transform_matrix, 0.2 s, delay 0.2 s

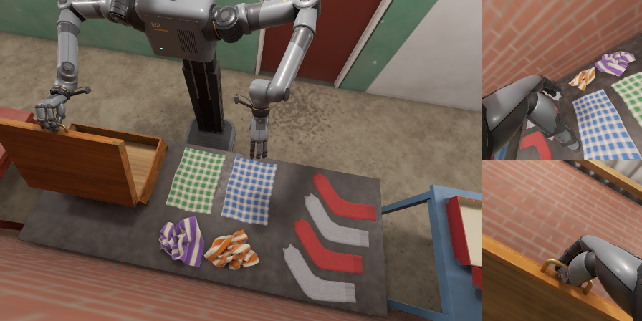R 562 -384 1227, 84 18 -51, 52 -2 85, 0, tips 15 46 121, 24 51 123, 6 52 123, -12 46 118. L 480 382 1182, 0 1 -100, -98 -18 0, 96, tips 17 13 122, 29 -106 123, 6 -107 125, -18 -107 121. Base. Camera 912 369 1999, -39 -3 -92, -15 99 3
right matrix: -0.149 0.524 0.838 0.562 0.983 -0.015 0.185 -0.384 0.110 0.852 -0.513 1.227; gripper: 0.000; thumb: 0.015 0.046 0.121; index: 0.024 0.051 0.123; middle: 0.006 0.052 0.123; ring: -0.012 0.046 0.118
left matrix: 0.181 -0.983 -0.002 0.480 -0.983 -0.181 0.006 0.382 -0.006 0.001 -1.000 1.182; gripper: 0.096; thumb: 0.017 0.013 0.122; index: 0.029 -0.106 0.123; middle: 0.006 -0.107 0.125; ring: -0.018 -0.107 0.121
base: 0.000 0.000 0.000

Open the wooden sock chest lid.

right matrix: -0.145 0.559 0.816 0.614 0.982 -0.017 0.187 -0.384 0.119 0.829 -0.546 1.251; thumb: 0.023 0.078 0.101; index: 0.022 0.031 0.113; middle: 0.006 0.044 0.118; ring: -0.013 0.045 0.118
left matrix: 0.181 -0.983 -0.002 0.479 -0.983 -0.181 0.005 0.383 -0.005 0.001 -1.000 1.182
